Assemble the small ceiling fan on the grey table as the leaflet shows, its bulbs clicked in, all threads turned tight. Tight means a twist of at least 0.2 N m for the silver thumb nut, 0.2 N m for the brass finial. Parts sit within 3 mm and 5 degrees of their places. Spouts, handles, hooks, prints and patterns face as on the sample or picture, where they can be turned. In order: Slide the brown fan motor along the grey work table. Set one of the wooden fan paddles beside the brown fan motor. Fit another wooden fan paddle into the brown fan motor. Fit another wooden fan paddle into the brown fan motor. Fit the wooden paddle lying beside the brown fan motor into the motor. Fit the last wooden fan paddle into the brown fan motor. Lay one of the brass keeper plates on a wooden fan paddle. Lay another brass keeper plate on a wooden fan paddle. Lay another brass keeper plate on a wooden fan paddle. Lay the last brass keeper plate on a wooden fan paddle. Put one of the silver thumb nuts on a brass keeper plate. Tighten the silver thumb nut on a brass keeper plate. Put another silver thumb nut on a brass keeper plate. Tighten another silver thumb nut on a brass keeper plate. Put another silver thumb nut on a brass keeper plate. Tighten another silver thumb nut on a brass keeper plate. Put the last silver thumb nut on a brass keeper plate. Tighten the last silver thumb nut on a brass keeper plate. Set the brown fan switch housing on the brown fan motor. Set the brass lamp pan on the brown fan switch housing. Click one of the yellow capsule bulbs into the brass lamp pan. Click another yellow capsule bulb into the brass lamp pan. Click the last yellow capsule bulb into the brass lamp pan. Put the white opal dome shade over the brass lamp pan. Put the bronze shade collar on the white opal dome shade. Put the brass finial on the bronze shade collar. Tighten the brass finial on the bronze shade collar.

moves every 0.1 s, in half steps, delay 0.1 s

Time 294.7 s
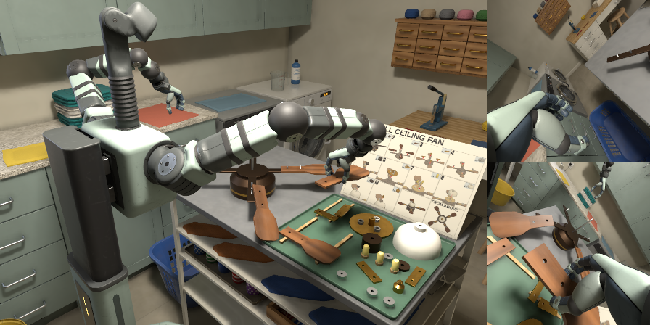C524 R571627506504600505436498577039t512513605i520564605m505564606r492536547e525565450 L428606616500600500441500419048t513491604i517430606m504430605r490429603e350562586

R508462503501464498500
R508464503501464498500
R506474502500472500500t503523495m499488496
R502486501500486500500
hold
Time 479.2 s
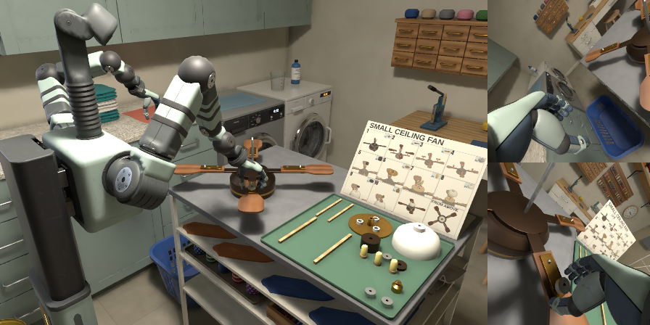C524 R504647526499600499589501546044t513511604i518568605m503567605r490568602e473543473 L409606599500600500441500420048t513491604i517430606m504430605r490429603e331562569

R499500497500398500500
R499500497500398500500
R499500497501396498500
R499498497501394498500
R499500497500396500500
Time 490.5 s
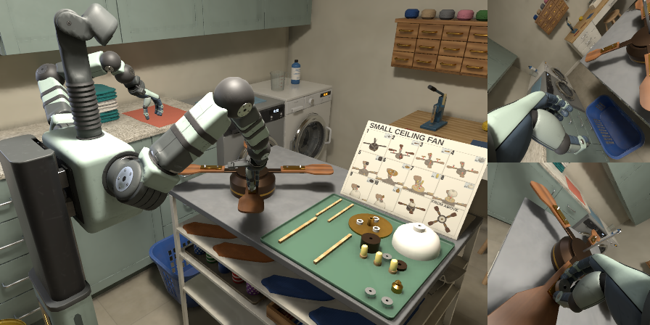C524 R503647526499600499499501600020t512521604i518553606m503554606r490548602e494550451 L409606599500600500441500419048t513491604i517430606m504430605r490429603e331562569

R500500496500602500500
R500498496500602500500
R502498494500604500500
R500498493500604500500
R500498493500604500500e441518590
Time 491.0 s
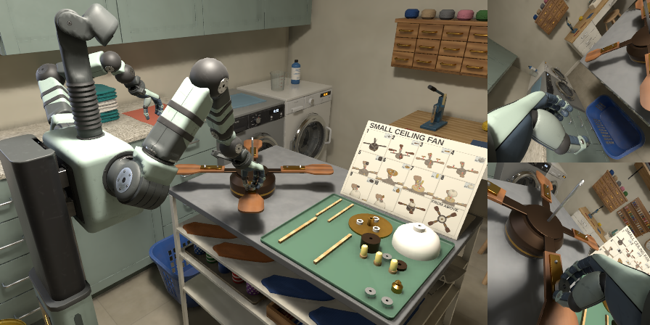C524 R504647526499600500579500561020t513522604i518553605m503554606r490548602e477543468 L409606599500600500441500419048t513491604i517430606m504430605r490429603e331562569

R500498493498604499500t499505499
R500500493499606502500
R499500494499606502500
R499498494499604502500
R497498493500604500500
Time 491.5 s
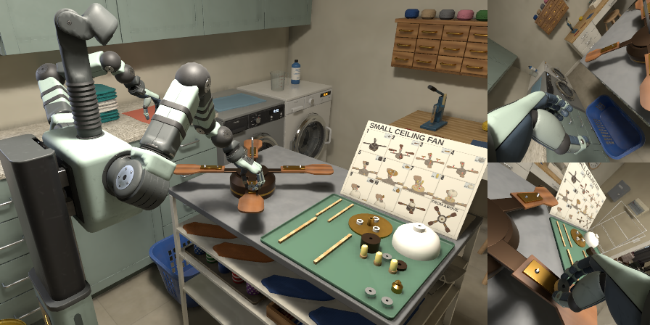C524 R505647526500600501596501472020t513520604i518552605m503553605r490548602e466550488 L409606599500600500441500420048t513491604i517430606m504430605r490429603e331562569

R497498493500602500500t499505499i499496499m500497499
R495500497500580500500t499507498i499496499
R495500497500540500500
R495498497
Ri500495499
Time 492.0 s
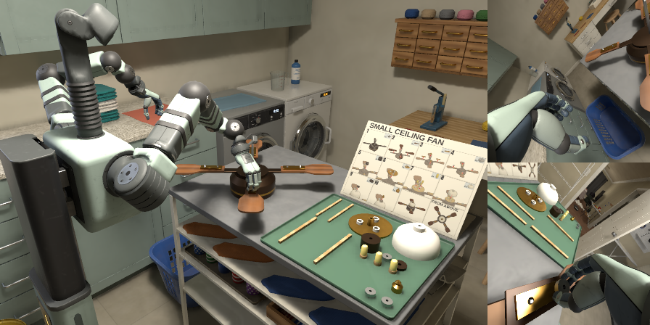C524 R505647525501600500552500414020t512521604i518552605m503553605r490548602e465563499 L410606599500600500441500420048t513491604i517430606m504430605r490429603e331562569

hold
Rt500503499i500497499m500498499
Rt499500500i499500500m500499500
Rt500499500i499501500m500501500r500501500
Rt500499500
Rt500499500i500501500m500501500r500502500
Rt500498500m500501500r500502500
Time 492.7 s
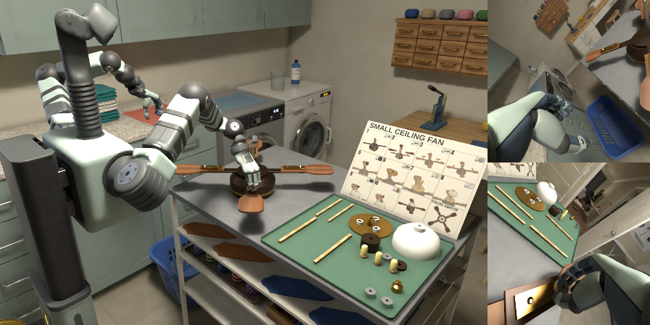C524 R505647525501600500551500414023t513519604i518555606m503555606r490548602e465563499 L409606599500600500441500419048t513491604i517430606m504430605r490429603e331562569

R499500497t500495500i500505499m500505500r500506500
Rt500496500i500508499m500507500r500509500
Rt500498500i500509499r500511500
Rt500501500i500504500r500509500
R500500496500478500500t500499500i500502500m500503499r500507500
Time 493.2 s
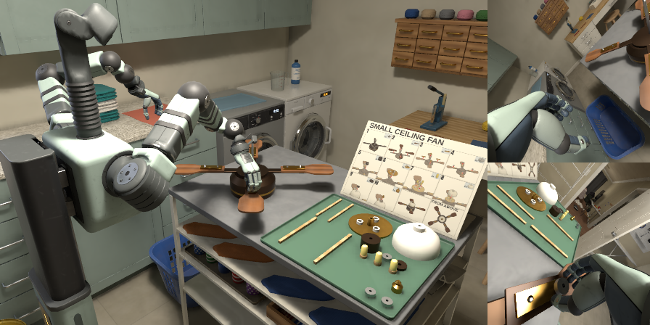C524 R504647525500600500552500415035t512515604i518563605m503562606r490559602e465563499 L409606599500600500441500419048t513491604i517430606m504430605r490429603e331562569

R500500496500440500500t500496500i500503500m500505499r500507500
R500498496500410500500t500495500i500504500m500505500r500506500
R498496496500398500500
R497498498500398500500
R498500499500400500500
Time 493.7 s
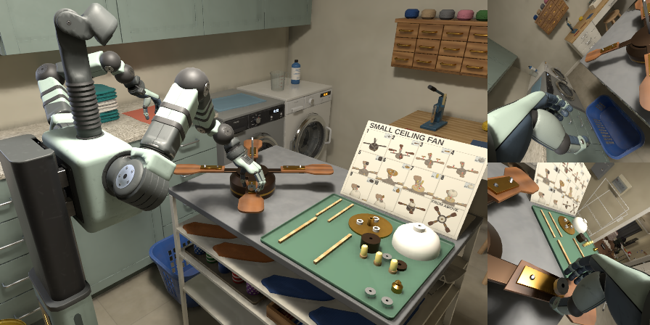C524 R504647525500600500594500465043t512511604i518567605m503567605r490568602e465553491 L409606599500600500441500420048t513491604i517430606m504430605r490429603e331562569

R500500500500398500500
R500498500500398500500
R499498497500398500500
R499498497500398500500e576494406
R499500497500398500500
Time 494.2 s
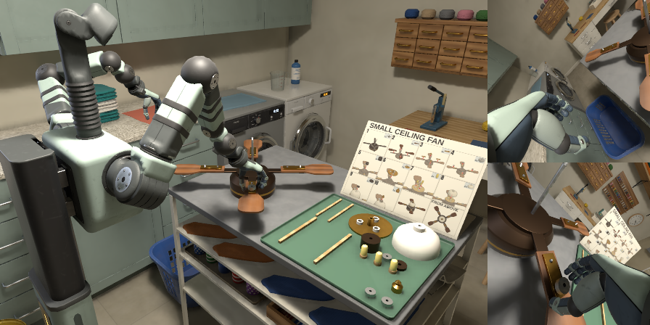C524 R504647526500600499584501554044t512511604i518567605m503567605r490568602e473543474 L409606599500600500441500420048t513491604i517430606m504430605r490429603e331562569

R500500496500398500500
R500500496500398500500
R498500499500396500500
R498500499500394500500
R498498499501394498500
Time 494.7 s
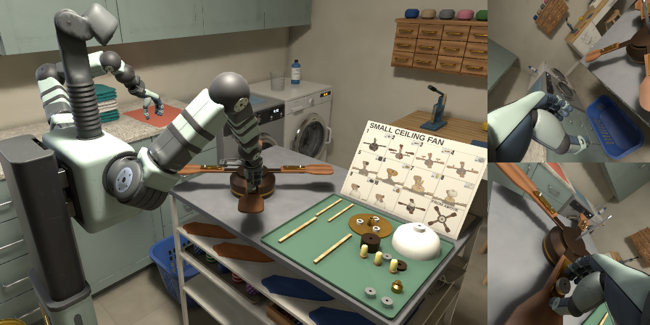C524 R504647526499600499507501600044t512511604i518567605m503567605r490568602e492548452 L409606599500600500441500420048t513491604i517430606m504430605r490429603e331562569

R499498497501396498500t500504500i500497500m501496500r500497500
R499500497500398500500t500505500i500495500m501495500r500495500
R498500496500396500500
R498500496500398500500t500503500i500499500m500499500
R498498496498398499500t501507499i500497499m500498499
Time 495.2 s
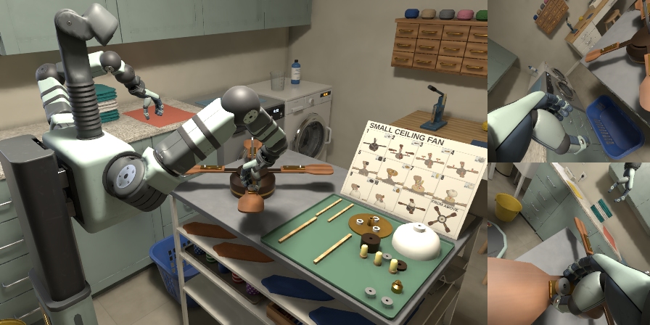C524 R504647526500600500424500565035t513515604i518563605m504563605r490564602e498557458 L409606599500600500441500420048t513491604i517430606m504430605r490429603e331562569

R498498496498396499500t500501500i500499500m499500500
R498498496497420501500t500502500i500498500m500498500
R498500496499460502500t500498501i500500501m500500501
hold
Rm500501500
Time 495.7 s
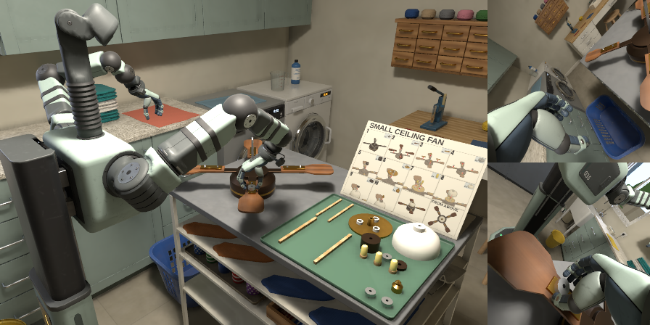C524 R504647526500600500400500505032t513518604i518562605m504562606r490563602e497566472 L409606599500600500441500420048t513491604i517430606m504430605r490429603e331562569

Rt500503500i500497500m500496500r500497500
Rt500505500i500494500m500494500r500495500
Rt500505500
Rt500502500i500494500m500494500r500495500
Rt499499500i500494500m500494500r500495500
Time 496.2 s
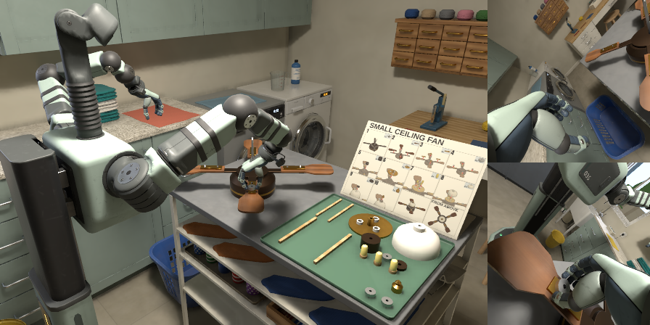C524 R504647525500600500400500506024t513520605i518557606m504556606r490559602e497566472 L409606599500600500441500420048t513491604i517430606m504430605r490429603e331562569

Ri500494500m500494500r500495500
Rt500502499i500499499m500498499r500495500
Rt500508499i500498499r500493500
Rt501513497i499497498m500498498
R501498498t500510498m500498499
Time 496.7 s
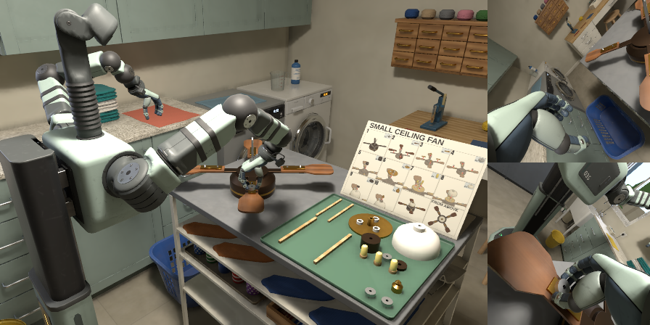C524 R504647525500600500400500506021t513520605i518553605m503554606r490550602e497566472 L409606599500600500441500419048t513491604i517430606m504430605r490429603e331562569

R498498499500522500500t500506499i500497499
R498498499500562500500m500497499
R498498499501590498500
R499498497501602498500e505462428
R499500497502602501500
